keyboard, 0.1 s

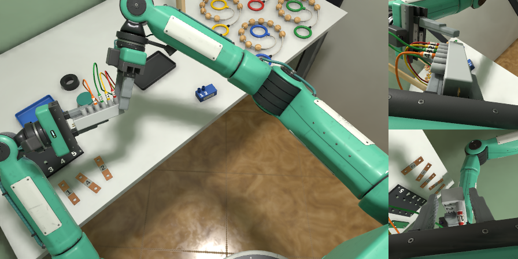R -177 540 396, -24 67 -70, 45 -56 -69, 48. L -226 553 372, 87 8 49, 22 82 -53, 25. Camera 781, -1 86 51, 100 1 0

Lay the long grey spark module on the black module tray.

R> a3 s2 L> x24
